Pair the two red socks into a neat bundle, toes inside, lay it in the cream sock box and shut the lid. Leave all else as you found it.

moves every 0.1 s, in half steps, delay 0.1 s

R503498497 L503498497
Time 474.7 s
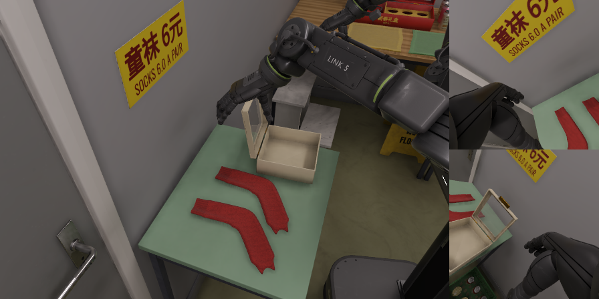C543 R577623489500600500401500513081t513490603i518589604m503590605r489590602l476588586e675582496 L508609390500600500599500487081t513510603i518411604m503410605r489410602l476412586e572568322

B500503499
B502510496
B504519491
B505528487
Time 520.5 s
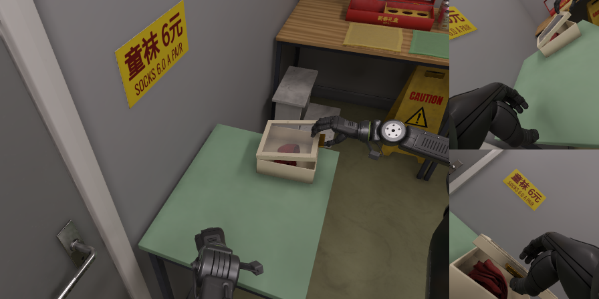C543 R568674442435572523432431525033t513516604i517562605m503562605r489562602l476564592e671656383 L491679350497598518516518403037t512485605i518436605m503436605r489435602l477434591e494633245

R507534495e488530481
R506524497501500501500e495514490
R503514497e499504499
R501508499e500498503
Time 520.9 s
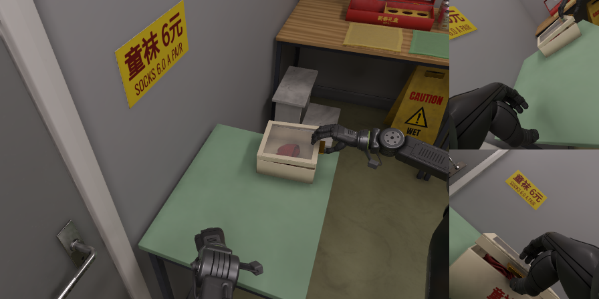C543 R569680441433571524433429523033t513516604i517562605m503562605r489562602l476564592e669664378 L491679350497598518516518403037t512485605i518436605m503436605r489435602l477434591e494633245

R501506499e502494504
R501506499e502496504
R501506499e500500503
R500506497e499502501
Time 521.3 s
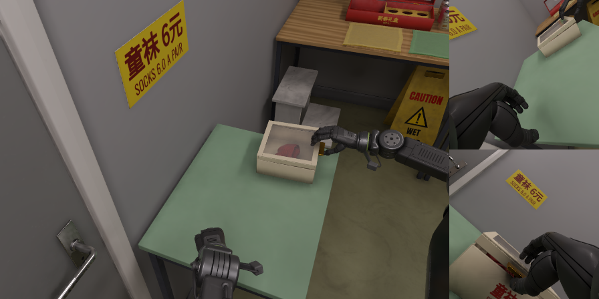C543 R569682441433571524433429523033t513516604i517562605m503562605r489562602l476564592e669664378 L491679350497598518516518403037t512485605i518436605m503436605r489435602l477434591e494633245

R500504497e499502499
Re499502499
R501500499t500501500
hold
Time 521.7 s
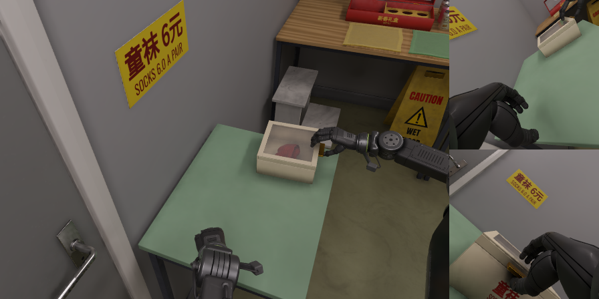C543 R569683441433571524433429524033t513516604i517562605m503562605r489562602l476564592e668664378 L491679350497598518516518403037t512485605i518436605m503436605r489435602l477434591e494633245

hold
hold
R511496494t500498500i500503500m500502500r500502500l500502500e507496495
R519494491t500497500m500503500r500503500l500503500e514492488
R529482486t500493500i500507500m500507500r500507500l501505500e522482485
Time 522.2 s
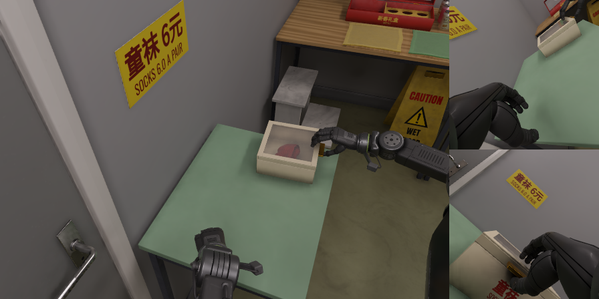C543 R569683441434571524433429523033t513516604i517562605m503562605r489563602l476565592e669664377 L491679350497598518516518403037t512485605i518436605m503436605r489435602l477434591e494634245

R533468487t500497500i500502500m500502500r500502500l500502500e531464490
R531444490498500493500t500494500i500506500m500506500r500506500l500506500e543428512
R521422495495500487500t500498500i500502500m500502500r500502500l500503500e547386537
R507400498492500479500t500493500i500507500m500507500r500507500l500506499e541332565
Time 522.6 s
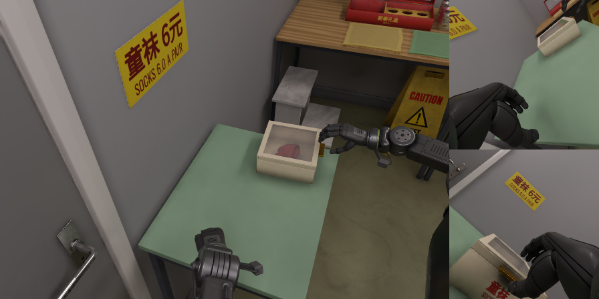C543 R575676439435573523432431524046t513510604i517569605m503569605r489569603l477571592e674658376 L491679350497598518516518403037t512485605i518436605m503436605r489435602l477434591e494633245

R493388499490500475500t500498500i500501500m500501500r500501500l500501500e521296575
R480392498490500475500t500494500i500506500m500506500r500506500l501503500e498294568 Le500498500
R476404497492500476500t500490500i500510500m500510500r500510500l501506498
R480436495495498485500t500489500i500510500m500511500r500511500l500508497
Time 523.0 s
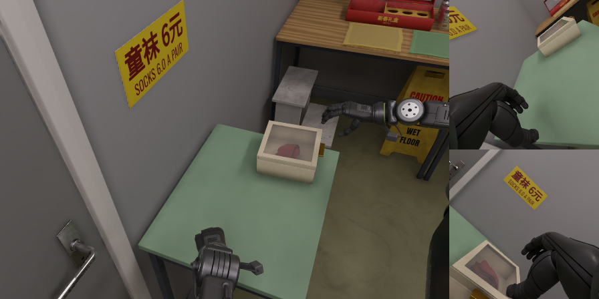C543 R575658440447583519422444528057t512505605i517574606m503574605r489575603l477575591e679625387 L491679350497598518515518403037t512485605i518436605m503436605r489435602l477434591e494633245

Rt500493500l499507497
R499488499499500499500m500502500
Ri500501500
hold
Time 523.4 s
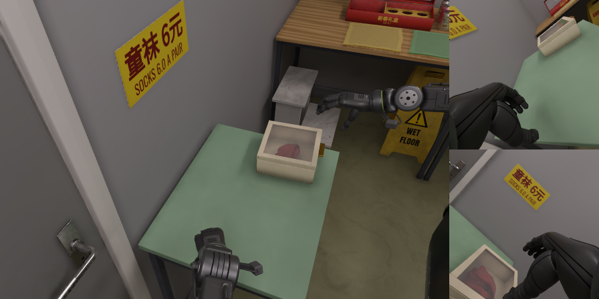C543 R573652440451586517419449529075t512496605i518583606m503583605r489584603l477583588e676611391 L491679350497598518516518403037t512485605i518436605m503436605r489435602l477434591e494633245

hold
hold
hold
hold
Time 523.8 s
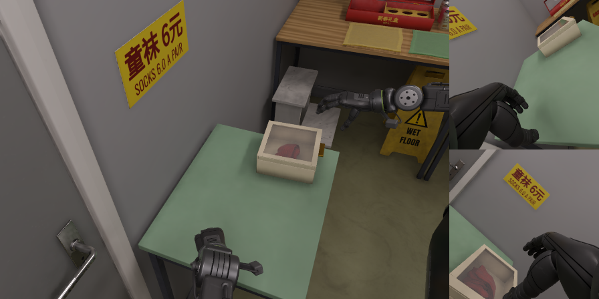C543 R573652440451586517419449529075t512496605i518583606m503583605r489584603l476583588e676611391 L491679350497598518516518403037t512485605i518436605m503436605r489435602l477434591e494633245

hold
hold
R501498496
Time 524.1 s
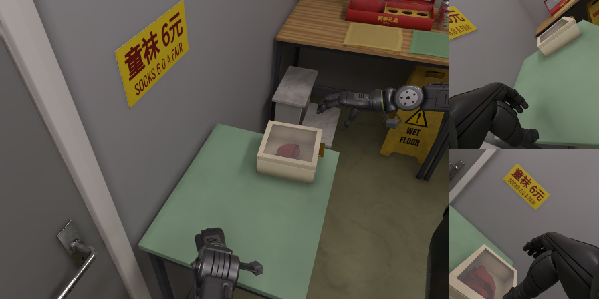C543 R573652440451586517419449529075t512496605i518583606m503583605r489584603l476583588e676611391 L491679350497598518516518403037t512485605i518436605m503436605r489435602l477434591e494633245

done
